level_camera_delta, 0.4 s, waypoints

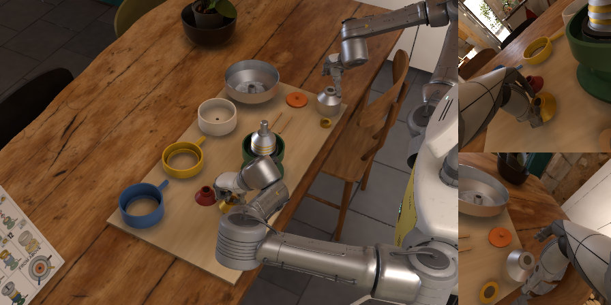R 337 1268 1534, 0 100 0, -18 0 98, 104, tips 9 -11 133, 25 111 135, 7 113 135, -11 44 72. L -11 1346 1085, 0 100 0, 87 0 -49, 11, tips 17 -32 122, 18 -71 123, 7 -47 74, -11 -44 66. Base. Camera 1396, -1 72 69, 100 1 0

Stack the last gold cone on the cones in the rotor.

R500499499t501501500i500502499m500500500r500500500 L505412507501500500489t500493498i501506498m500500496r500498495 B499500500
